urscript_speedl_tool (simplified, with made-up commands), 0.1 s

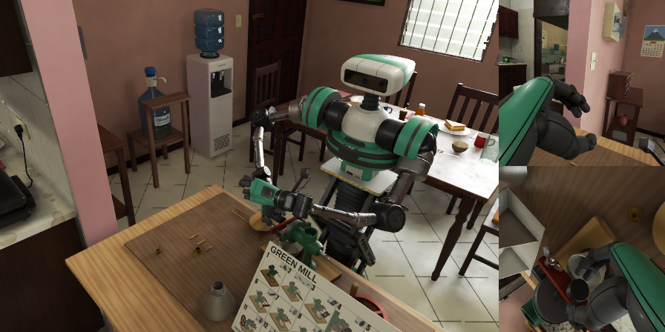R 153 886 1060, 59 -5 -81, -28 92 -27, 41, tips 14 19 124, 23 75 125, 6 75 125, -10 41 62, -22 39 57. L 31 704 1018, -38 52 77, 85 52 7, 30, tips 15 -24 125, 23 -69 126, 6 -70 126, -10 -40 66, -21 -39 60. Base. Camera 1026, 2 52 85, 100 -4 0

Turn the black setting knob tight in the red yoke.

right: speedl(in_tool([0.001, 0.001, -0.006, -0.01, 0.02, -2.07]), a=5)
right: rq_move(149)
right: set_thumb([0.000, 0.000, 0.000])
right: set_index([0.000, 0.000, 0.000])
right: set_middle([0.000, 0.000, 0.000])
right: set_ring([0.000, 0.000, 0.000])
right: set_little([0.000, 0.000, 0.000])
left: speedl(in_tool([0.000, 0.000, 0.000, 0.00, 0.00, 0.00]), a=5)
left: rq_move(175)
left: set_thumb([0.000, 0.000, 0.000])
left: set_index([0.000, 0.000, 0.000])
left: set_middle([0.000, 0.000, 0.000])
left: set_ring([0.000, 0.000, 0.000])
left: set_little([0.000, 0.000, 0.000])
set_base([0.000, 0.000, 0.00])
